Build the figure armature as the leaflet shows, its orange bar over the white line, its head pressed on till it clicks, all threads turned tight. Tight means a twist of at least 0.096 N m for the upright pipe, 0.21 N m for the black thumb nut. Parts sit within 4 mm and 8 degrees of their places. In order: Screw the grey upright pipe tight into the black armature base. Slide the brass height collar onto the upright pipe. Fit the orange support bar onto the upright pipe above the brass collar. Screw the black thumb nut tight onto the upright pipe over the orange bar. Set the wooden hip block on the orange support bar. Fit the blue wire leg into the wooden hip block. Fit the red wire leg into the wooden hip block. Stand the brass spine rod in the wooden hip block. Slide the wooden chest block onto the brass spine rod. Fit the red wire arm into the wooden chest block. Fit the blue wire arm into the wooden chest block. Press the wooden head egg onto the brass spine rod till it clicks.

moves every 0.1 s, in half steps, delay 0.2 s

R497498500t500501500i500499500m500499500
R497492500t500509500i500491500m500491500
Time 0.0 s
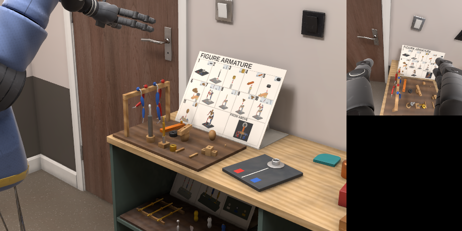C521 R462604748569544557568484429152t500408677i515590678m485590678e448490637

R497482500t500512500i500488500m500488500
R497482500t500511500i500489500m500489500
Rt500509499i500490499m500490499
R497496500t500507500i500489500m500489500
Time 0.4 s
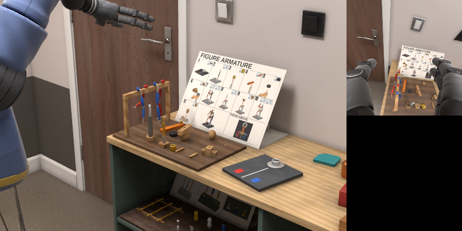C521 R462602748569544557569484429139t500418677i515580679m485580679e448490636

Rt500506500i500489500m500489500
Rt500506500i500489500m500489500
Rt500507500i500489500m500489500
Rt500507500i500489500m500489500
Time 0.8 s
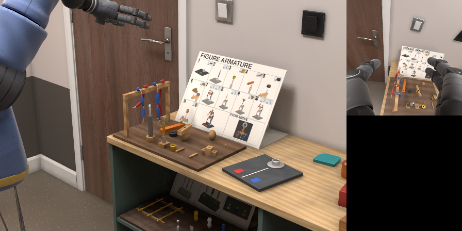C521 R462602748569544557569484429115t500428677i515566678m485566678e449489635

R494496500t500508500i500489500m500489500
Rt500508500i500489500m500489500
R494496500t500509500i500488500m500488500
Rt500509500i500488500m500488500
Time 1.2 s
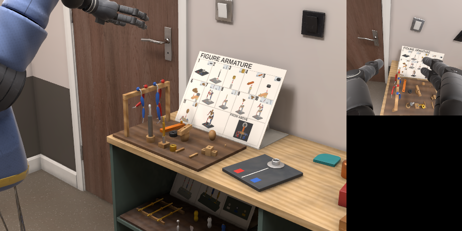C521 R462602748569544557569484429096t500436677i515554678m485554678e448489635

Rt500509500i500495500m500495500
Rt500509500i500495500m500495500
Rt500511500
Rt500501500i500499500m500499500
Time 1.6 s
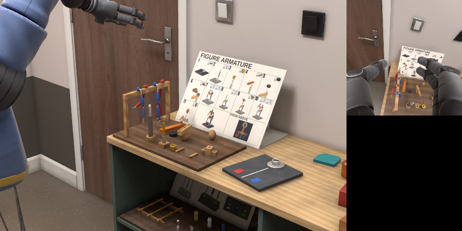C521 R462602748569544557569484429074t500446677i515543678m485543678e448489635

Rt500508499i500492499m500492499
R497496500t500505500i500499500m500499500
R497492500t500510499i500494499m500494499e503496503
R497482500t500502500i500503500m500503500e503486503
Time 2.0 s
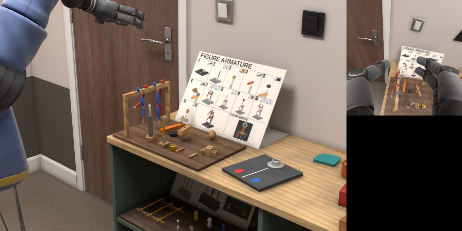C521 R462602748569544557569484429062t500454677i515539678m485539678e448489635

R497474500e503478503
R497466500e504472501
R497460500e504466501
R497450500e504460499
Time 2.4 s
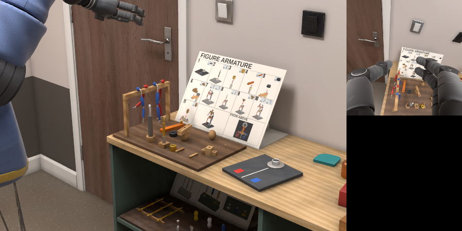C521 R462597748569544557569484429059t500458677i515540678m485540678e448484635

R497446500e506458494
R497446500e507458496
R497450500e506458500
R497454500e504458504
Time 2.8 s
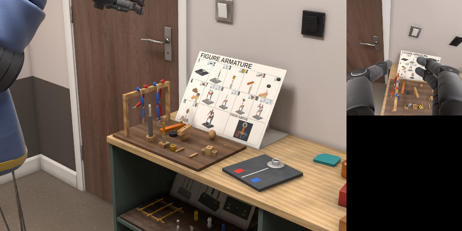C521 R462588748569544557569484429060t500458677i515540678m485540678e448477634

R496454501e503458503
R496452501e504460501
R497456500e504460501
R497454500e504460501
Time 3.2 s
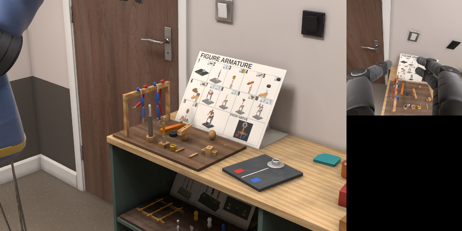C521 R462578748569544557569484429060t500458677i515540678m485540678e448468634

R496456499e506462503
R496454499e504460501
R497456500e504460501
R496456501e504460504
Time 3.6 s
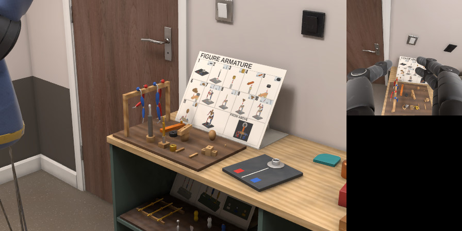C521 R462568748569544557569484429060t500458677i515540678m485540678e448456634

R496454501e506460503
R497452500e506458500
R497454500e504460501
R497454500e504460501
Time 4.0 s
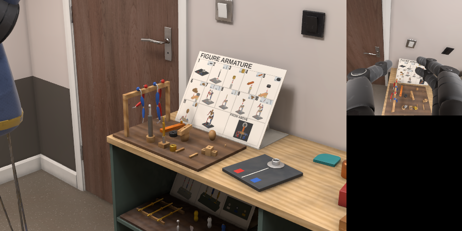C521 R462560748569544557569484429060t500458677i515540678m485540678e448449634

R497456500e504460501
R497454500e506460500
R494454500e506460500
R494456500e506462503
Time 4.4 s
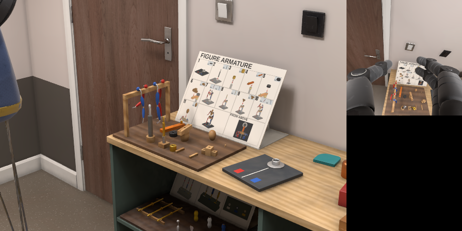C521 R462551748569544557569484429060t500458677i515540678m485540678e448440634

R497458500e504462504
R497456500e504460501
R497452500e506460500
R496454499e506460500
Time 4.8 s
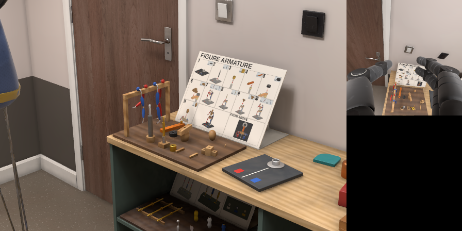C521 R462541748569544557569484429060t500458677i515540678m485540678e448429634

R497454500e504460501
R496456501e504462504
R496456501e506462503
R496458501e506462503
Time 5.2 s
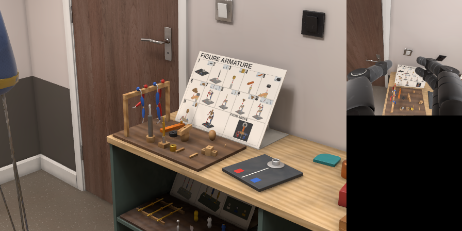C521 R462533748569544557569484429060t500458677i515540678m485540678e448422634

R497464500e504464507
R496472499e504470510
R496482499e504482507
R496490501
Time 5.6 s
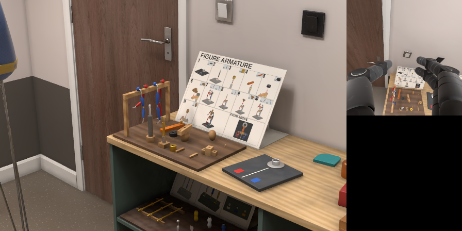C521 R462525748569544557569484429060t500458677i515540678m485540678e448413634

hold
hold
hold
R496496499 B500499502
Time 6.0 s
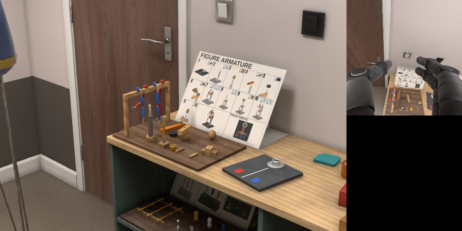C521 R462524748569544557569484429060t500458677i515540678m485540678e448411635

B501496512
B503491528
B504486545
B505482558
B506479566
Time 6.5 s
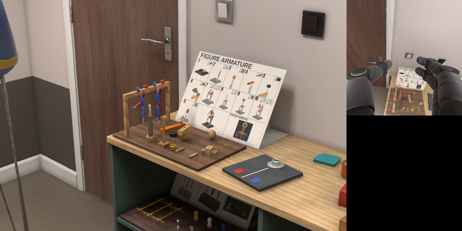C521 R458523751567544560571484432060t500458677i515541678m485541678e448411638

B507478569
B506479566
B505482556
B504486543
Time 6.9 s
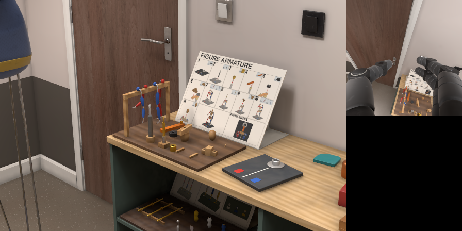C521 R437523764555545571582484446060t500458677i515541678m485541678e448411651

B503492526
hold
hold
hold
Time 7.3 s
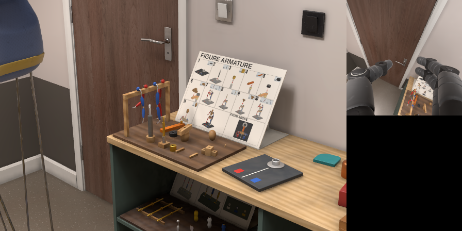C521 R420523771546544577589484457060t500458677i515541678m485541678e445411660

hold
hold
hold
hold
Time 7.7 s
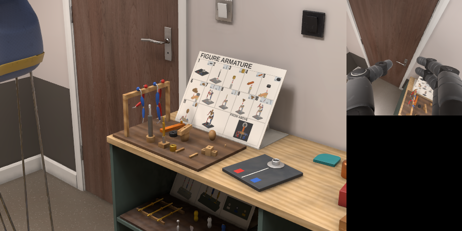C521 R420523771546544577589484457060t500458677i515541678m485541678e445411660

hold
hold
R512536484493500504500t500503500i500497500m500497500
R531574471485500510500t500512500i500488500m500488500
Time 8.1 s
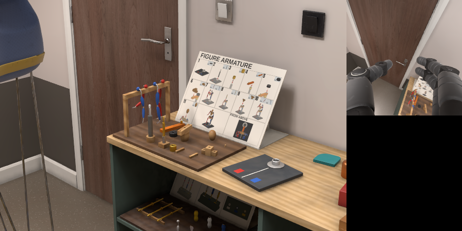C521 R420523771546544577589484457060t500458677i515541678m485541678e446411660

R542594465482502513500
R542594465480502515500t500512500i500488500m500488500e574542513
R537592464480502515500t500501500i500499500m500499500e574542510
R533590463479500513500t500508498i500495499m500495499e578546508
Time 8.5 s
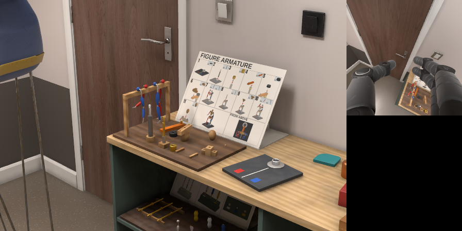C521 R427539766543555572589486457040t500468677i515531678m485531678e455416663

R535590464480502512500t500503500i500497500m500497500
R535590467483502512500t500504500i500496500m500496500
R536592465486502512500t500502501i500496501m500496501
R537594464489502509500t500507498i500495499m500495499e567560511
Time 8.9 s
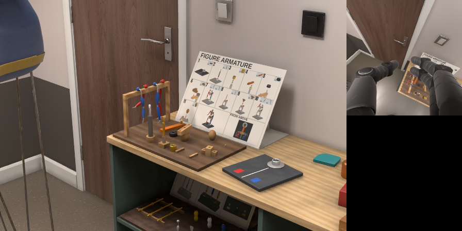C521 R436561757537569562590489458028t500474676i515525678m485525678e473428665

R537594464493502504500t500517494i500488496m500488496e551558516
R535592464496502504500t500499500i500499500m500499500e548562519
R535592464e551566519
R536592465497502503500e551570516
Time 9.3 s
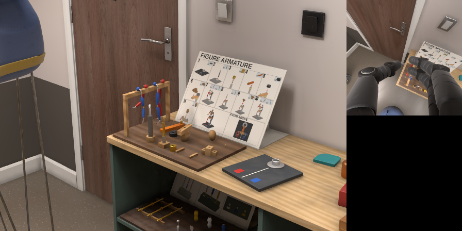C521 R443579751535574558590491458010t500485673i515518676m485518676e482436668

R536594465496502504500e554574510
R537594464494502506500e559574504
R537592464492502506500
R537592464487502507500
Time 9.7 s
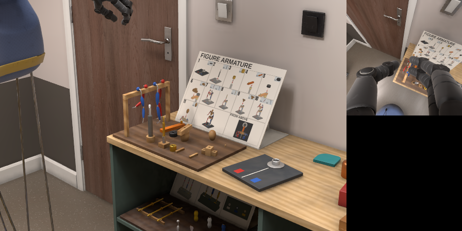C521 R453602742533577555590493456023t500476676i515522678m485522678e494454671

R537592464483502512500
R536590465479502513500e580572463
R536588468473502516500e587584453
R535586470472502518500e610624434
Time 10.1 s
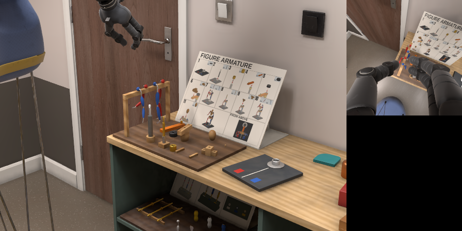C521 R461622735528584546589495456024t500476676i515522678m485522678e508469668

R536580471471502519500e605628429
R536578471469502520500e574604443
R531572477468500519500e553594456
R526570478468500519500e542588465
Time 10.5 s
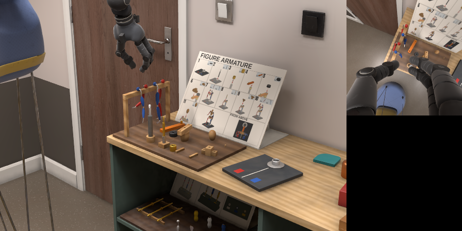C521 R469640728516595526589498455024t500476676i515522678m485522678e526491656

R525570480469502518500
R522564483475502515500
R515556487482502510500
R508544491489502506500
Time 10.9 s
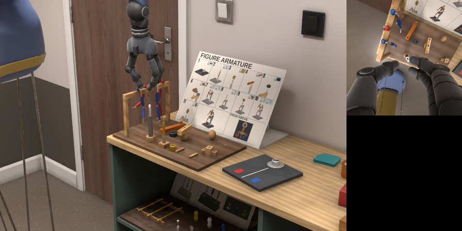C521 R473653724504600507589499455024t500476676i515522678m485522678e531504653

R503530494494500503500
R500518497
hold
hold
